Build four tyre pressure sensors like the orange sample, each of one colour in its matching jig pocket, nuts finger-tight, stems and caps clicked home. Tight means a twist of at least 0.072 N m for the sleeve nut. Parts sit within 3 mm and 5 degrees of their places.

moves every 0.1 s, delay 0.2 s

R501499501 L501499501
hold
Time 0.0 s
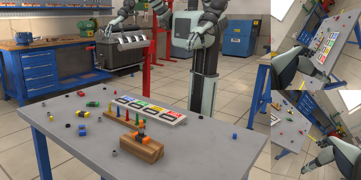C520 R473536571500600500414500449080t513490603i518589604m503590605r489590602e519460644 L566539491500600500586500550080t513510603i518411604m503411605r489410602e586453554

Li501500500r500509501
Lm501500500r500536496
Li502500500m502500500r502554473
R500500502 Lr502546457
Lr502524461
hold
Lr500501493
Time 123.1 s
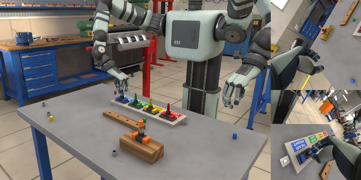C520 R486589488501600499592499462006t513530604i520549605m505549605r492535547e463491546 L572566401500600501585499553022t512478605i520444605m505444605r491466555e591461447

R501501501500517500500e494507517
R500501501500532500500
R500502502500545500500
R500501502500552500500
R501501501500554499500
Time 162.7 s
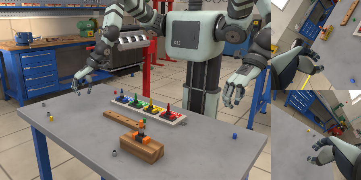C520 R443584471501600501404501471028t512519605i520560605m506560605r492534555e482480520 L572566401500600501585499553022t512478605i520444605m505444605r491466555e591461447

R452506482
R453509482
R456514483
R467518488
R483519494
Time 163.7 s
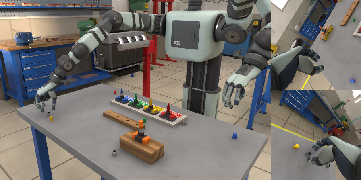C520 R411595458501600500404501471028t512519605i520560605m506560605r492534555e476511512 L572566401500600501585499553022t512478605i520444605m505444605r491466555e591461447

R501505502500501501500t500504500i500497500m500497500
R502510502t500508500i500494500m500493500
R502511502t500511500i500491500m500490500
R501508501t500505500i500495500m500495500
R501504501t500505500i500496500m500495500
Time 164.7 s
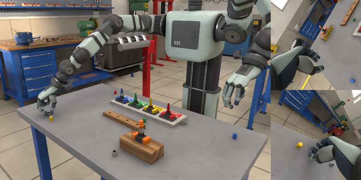C520 R411600458500600501404500472008t513530604i520551605m505550605r492534554e476514511 L572566401500600501585499553022t512478605i520444605m505444605r491466555e591461447

R501492502i499495499r500500498
R504485502t500506498r500500498
R516479504500499500500r500500498
R530478507500497500500r500500498
R542481509500495500500r500500498
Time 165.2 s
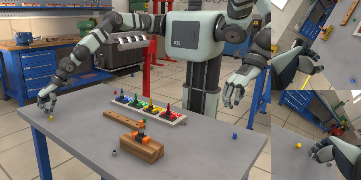C520 R412596458500600500404500472007t513531604i520551605m505550604r492534551e476511511 L572566401500600501585499553022t512478605i520444605m505444605r491466555e591461447

R548486510500494500500t500507498r500501498
R550488509500494500500i499495498m500497499r500501498
R551489509500494499500t501508498m500496499
R550489510501494499500t501509497i499494498r500501499
R550489510501494500500i499495498r500501499
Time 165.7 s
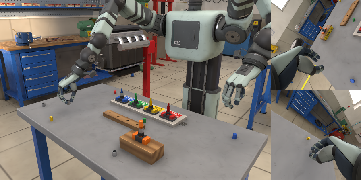C520 R437587462500600500407500462006t512531604i520550605m505549605r492535548e480487516 L572566401500600501584499553022t512478605i520444605m505444605r491466555e591461447

R549488510500494500500
R550488509500494499500r500501499
R550488510500494499500
R550489510501494500500
R549489510501494500500
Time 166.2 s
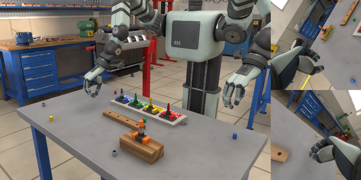C520 R463581467501600500412501452006t512531604i520550605m505549605r492536547e489475518 L572566401500600501585499553022t512478605i520444605m505444605r491466555e591461447

R550489509500494500500e521486497
R550489509500494500500
R550490510500494500500
R548493510500494500500
R543497509500495499500
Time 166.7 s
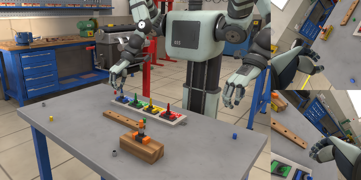C520 R487576471500600500417500444006t512531604i520550605m505549605r492536547e499468517 L572566401500600501585499553022t512478605i520444605m505444605r491466555e591461447

R528505506501497499500
R513511503
R503510501
hold
hold
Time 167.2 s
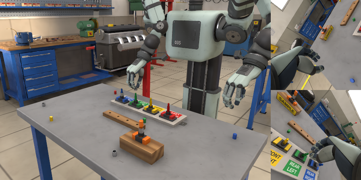C520 R502578474501600501421501439006t512531604i520550605m505549605r492536547e510467513 L573566401500600501584499553022t512478605i520444605m505444605r491466555e591461447

hold
hold
hold
R500502501498499501500
R500504502497499502500
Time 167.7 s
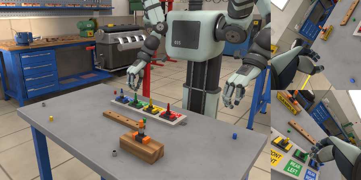C520 R502578474501600501421502439006t512531604i520550605m505549605r492536547e510467512 L573566401500600501585499553022t512478605i520444605m505444605r491466555e591461447

R500506503e499509492
R501507502e493510493
R500507501e490511494
R500507501e491510496
R500504502e494507497
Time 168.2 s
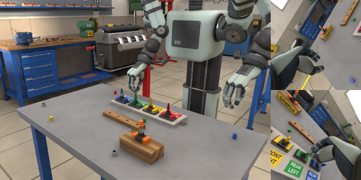C520 R502581474499600499421499439006t512531604i520550605m505549605r492536547e510470509 L573566401500600501585499553022t512478605i520444605m505444605r491466555e591461447

R500503502
hold
hold
hold
R501500501
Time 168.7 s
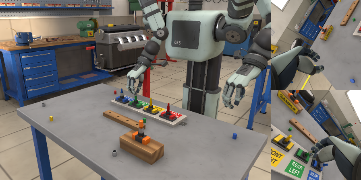C520 R502583474499600499421499439006t512531604i520550605m505549605r492536547e507473508 L573566401500600501584499553022t512478605i520444605m505444605r491466555e591461447

R501501501500501500500
R501503501
R500505501
R500508502e495510495
R500511502e492514493
R500512501e491515493
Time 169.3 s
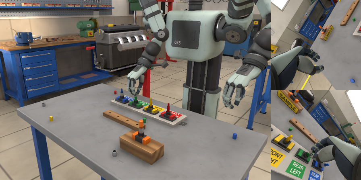C520 R502584473499600499421498439006t512531604i520550605m505549605r492536547e508474507 L573566401500600501585499553022t512478605i520444605m505444605r491466555e591461447

R499509501e492512495
Re494508497
hold
hold
hold
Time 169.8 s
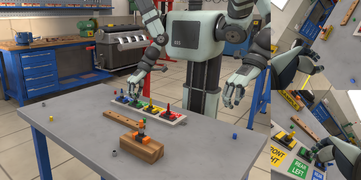C520 R502589474499600499421499439006t512531604i520550605m505549605r492536547e505480504 L572566401500600501585499553022t512478605i520444605m505444605r491466555e591461447

R500501501500507500500e499506497
R500501501500516500500e499512493
R501501501500529500500
R500501500499540499500
R501501500499547499500
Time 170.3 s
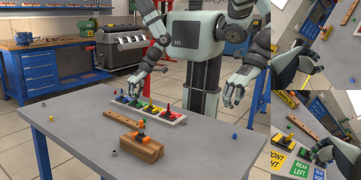C520 R502589474499600499412499452006t512531604i520550605m505549605r492536547e504482503 L572566401500600501584499553022t512478605i520444605m505444605r491466555e591461447

R501501500499548499500
R501501501499548499500
R500501501499548499500t503509497i499496499m500495497
R500501501500548499500
R500501500500547499500e504519492
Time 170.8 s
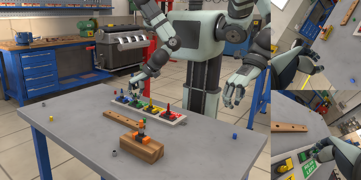C520 R502589473499600499408500539006t511531604i520550605m505550605r492536547e510490496 L572566401500600501585499553022t512478605i520444605m505444605r491466555e590461447

R500502500499543500500
R500501501499538500500e501515495
R500501501499524499500
hold
hold
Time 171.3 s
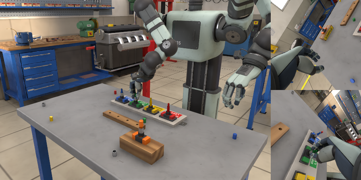C520 R502589473499600499451500587006t512532603i520551605m505550604r492536547e511497494 L572566401500600501584499553022t512478605i520444605m505444605r491466555e591461447

R500501501500500500500t502506498m500496499
R500500501t501502500i500499500m500499500
R500499501501500499500t500499500i500501500m500501500
R500498501
R499498501t500499500i500501500m500501500
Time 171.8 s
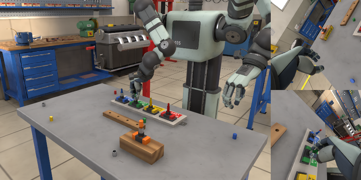C520 R502589473499600499454500589007t512531604i520552605m505550605r492536547e510498494 L573566401500600501585499553022t512478605i520444605m505444605r491466555e591461447

R499497502500497499500t500499500m500501500
R500497502500482499500t500497500i500502500m500503500
R500498502500465500500i500503500
R501499502500452500500i500502500e503481506
R501499502500447500500r500500501
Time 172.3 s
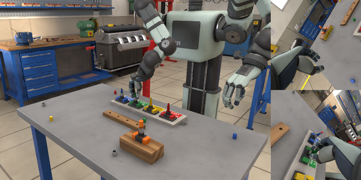C520 R501588473501600500433500575013t512528604i520554605m505553605r492536547e512494495 L572566401500600501585499553022t512478605i520444605m505444605r491466555e591461447

R500500502500446500500t500498500i500499500r500499504e495481510
R500500502500445500500t501497501
R500500502499444500500m501501501r500499504e485484513
R500499502499445500500r500499505e470490516
R500499502500445499500t500499500i500501500
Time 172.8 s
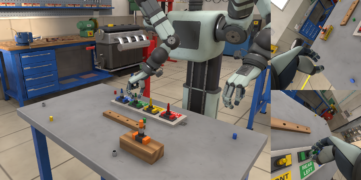C520 R502588473501600501400501497016t512525604i520555605m505554605r492535550e510486499 L572566401500600501585499553022t512478605i520444605m505444605r491466555e591461447

R500500502500445499500r500499504e458490529
R499500502499451500500e467484531
R499500503499458500500e474484531
R500499502500460500500e476486531
R500499501500460499500e476491529
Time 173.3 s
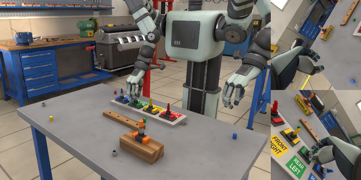C520 R502589474501600501449501414018t513524604i520555605m506555605r492534555e492477513 L572566401500600501585499553022t512478605i520444605m505444605r491466555e591461447

R499498499499460499500e477497526
R498498499499458499500
R498499500499451499500
R498499501499446499500
R498499501499444499500
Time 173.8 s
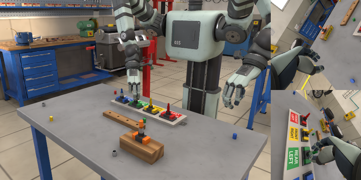C520 R502588474500600501521501402019t513524604i520555605m506555605r492534556e479477527 L572566401500600501585499553022t512478605i520444605m505444605r491466555e591461447

R499499500500443499500
R500500500500444500500
R499500500500446500500
R499500500500450500500
R500499501500460500500
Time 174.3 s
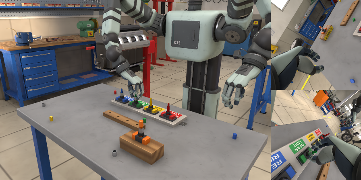C520 R501588473501600500593500464019t513524604i520555605m506555605r492534556e479483521 L572566401500600501584499553022t512478605i520444605m505444605r491466555e591461447

R501499502500478500500
hold
hold
hold
hold
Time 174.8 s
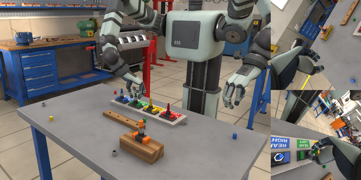C520 R501588473501600500600499501019t513524604i520555605m506555605r492534556e484485514 L573566401500600501585499553022t512478605i520444605m505444605r491466555e591461447

R500499501500501500500t500501500i500499500m500498500
R500499501500502500500t500504500i500495500m500495500
Rt500505500m500494500
Ri500495500
Ri500498499m500498499
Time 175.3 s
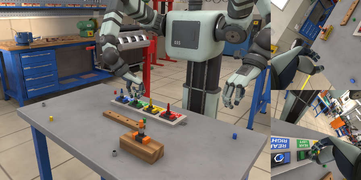C520 R501588473501600500600499499014t513526604i520553605m506552606r492534556e484485514 L572566401500600501585499553022t512478605i520444605m505444605r491466555e591461447

R500500502500501500500t501505498i499497499m500497498r500500499
R500501502500507500500i499498499r500500497
R500502502500516500500t501506498
R500502502500531500500i499497499
R500501502500545500500t501506498r500500498
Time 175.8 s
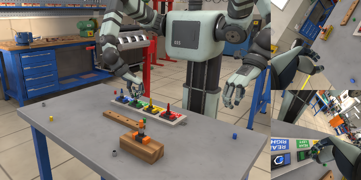C520 R501588473501600500599499489008t513529604i520550605m506549605r492534553e482485516 L572566401500600501585499553022t512478605i520444605m505444605r491466555e591461447

R501500503500552500500i500496499m499498500r500500498
R501500502500553500500t501507498i500495499m499497499r500500498
R501500501500553500500t502508498r500500498
R502500501500552501500i499495498r500500498
R502501501500552501500t503509498i499495498m500496499r500500498
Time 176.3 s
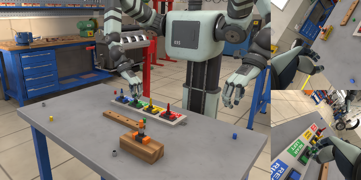C520 R501589474501600501562500422006t511530603i520550605m505548605r492534551e477481526 L572565401500600501585499553022t512478605i520444605m505444605r491466555e591461447

R502501500500550501500r500501498e519493482
R501501500500546501500e517498480
R501501500500542501500e517504476
R501501500500539501500e519510471
R501500500500538501500i498494498r500501499e521515467
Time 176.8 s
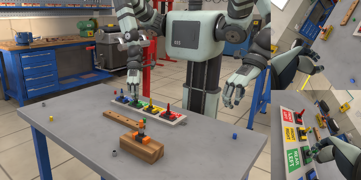C520 R501589474501600501479501402005t511530604i520550605m505548605r492535548e483476523 L572566401500600501584499553022t512478605i520444605m505444605r491466555e591461447

R501500499500539501500e521520466
R501500499500542501500e528518466
R501501500500548501500
R501501500500552501500e541510472
R501500500500554501500
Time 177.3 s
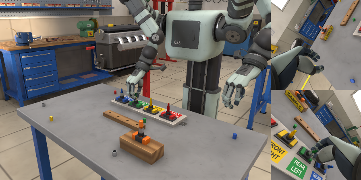C520 R502589474501600501415502447006t511530604i519550605m505547605r492536547e498484505 L572566401500600501585499553022t512478605i520444605m505444605r491466555e591461447

R501501500500554500500e527512483
R501501500500554500500
R501501500501554500500e515516488
R501501500501554499500
R501501501500552499500
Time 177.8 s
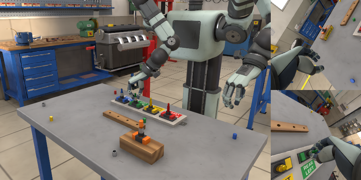C520 R501589473500600500407500537006t511530604i519550605m505547605r492536547e510490496 L572566401500600501585499553022t512478605i520444605m505444605r491466555e590461447

R500501501500548499500e502520492
R500501501500537499500
R501501501500519499500
hold
R501501501
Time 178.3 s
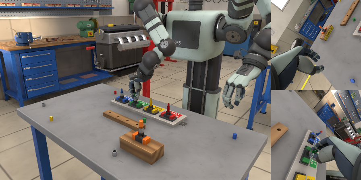C520 R501589473500600500453500589006t512530604i519550605m505547605r492536547e510497494 L572566401500600501585499553022t512478605i520444605m505444605r491466555e591461447

hold
Rt504509497m500498499
Rt502505498i500497499m500499499
Rt500501500i500499500m500499500
R501500501t500499500i500501500m500501500e506499498
hold
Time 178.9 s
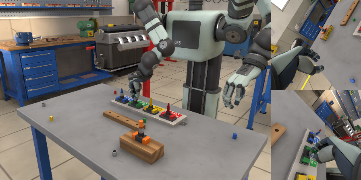C520 R501589473500600500454500589006t512530604i520550605m505548605r492536547e510498494 L573566401500600501585499553022t512478605i520444605m505444605r491466555e591461447

Rt500499500i500501500m500502500
Rt500499500i500501500
Rt500496500i500504500m500505500
R500500501500500500500m500504500
Rm500503500
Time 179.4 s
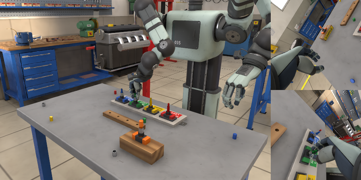C520 R501589473501600500454500589011t511528604i520552605m505550605r492536547e511497494 L572566401500600501585499553022t512478605i520444605m505444605r491466555e591461447

Ri499500500
R501499502i500499500m500501500r500500501
R500498502t501499500m500502500r500499504
R500498502i501500500
R500497502r500499505
R500498502500492500500i500501500r500499504
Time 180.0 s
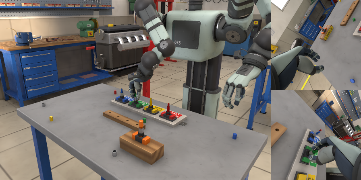C520 R501589473501600501454500589017t512524604i520554605m505555605r492535550e511497494 L572566401500600501584499553022t512478605i520444605m505444605r491466555e591461447

R500498502500476500500r500499504e501493502
R501499502500461500500
R501499502499452500500e500482507
R501500502499447500500
R500500502500446500500e494481510
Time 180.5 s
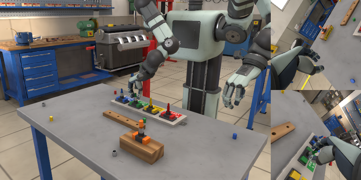C520 R501588473501600501424500565018t512524604i520555605m505555605r492534555e512493495 L572566401500600501585499553022t512478605i520444605m505444605r491466555e591461447

R500499502500447500500
R500499502500446500500e486484513
R500500502499446500500
R500500502499446499500
R500499502500449499500
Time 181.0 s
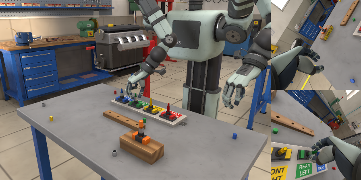C520 R502588473501600501404501473018t512524604i520555605m505555605r492534555e508483500 L572566401500600501585499553022t512478605i520444605m505444605r491466555e591461447

R499499502500454500500e465488529
R499500502500459500500e473487530
R500500502499461499500e476488530
R500499501499461499500e477492527
R499498500499460499500
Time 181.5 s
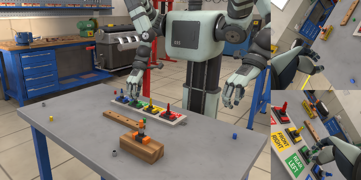C520 R502589474501600502455502411018t512524604i520555605m505555605r492534555e494476513 L572566401500600501585499553022t512478605i520444605m505444605r491466555e591461447

R499498500499457499500
R498500501500452499500
R498500501499447500500
R499500501499445500500
R500499500500445499500
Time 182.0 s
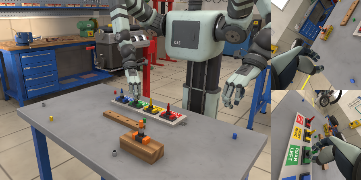C520 R501588474501600501539501408018t512524604i520555605m505555605r492534555e477478528 L572566401500600501585499553022t512478605i520444605m505444605r491466555e591461447

R500499500500446500500
R499500500500446500500
R499500501500446500500
R500499501501449500500
R501499501501454500500
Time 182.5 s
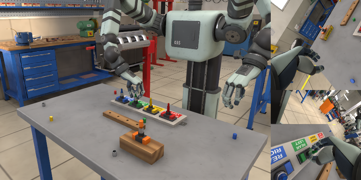C520 R501588473501600500598499481018t512524604i520555605m505555605r492534555e481484518 L572566401500600501584499553022t512478605i520444605m505444605r491466555e591461447

R501500501501469500500
R500500502500487500500
R500499502500497500500
hold
hold
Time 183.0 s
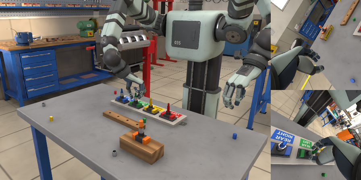C520 R501588473501600501596499527018t512524604i520555605m505555605r492534555e488487509 L573566401500600501585499553022t512478605i520444605m505444605r491466555e591461447

R500500502
R500500502499501500500t500503500i500496500m500497500
Rt500504500m500496500
Ri500496500m500496500
Rt500503500i500496500m500496500
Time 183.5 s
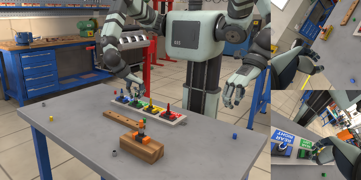C520 R501588473501600500596499526016t512525604i520554605m505554605r492534555e488487509 L572566401500600501585499553022t512478605i520444605m505444605r491466555e591461447

R500500502500501500500t501500500i501500500m501500500
R500501502500507500500t501503499i500498499m500498499
R500502502500516500500t501506498i499497499m500497499r500500498
R500502502500533500500t500503499i499499499m500498499
R500501502500548500500t500503500i499498500r500500497
